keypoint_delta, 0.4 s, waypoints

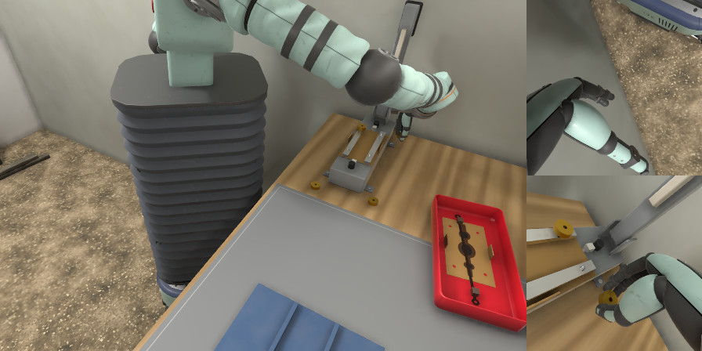R 403 519 818, 1 100 -1, 16 0 99, 17, tips 13 24 104, 20 52 105, 5 55 105. L -320 866 1252, -72 67 18, -69 -71 -13, 81, tips 13 10 103, 18 -89 104, 3 -89 105. Base. Camera 1366, 2 64 77, 100 -3 0

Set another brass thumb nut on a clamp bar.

R475486514517500518483499484t500515495i499492498m500491497 L500500500 B500500500
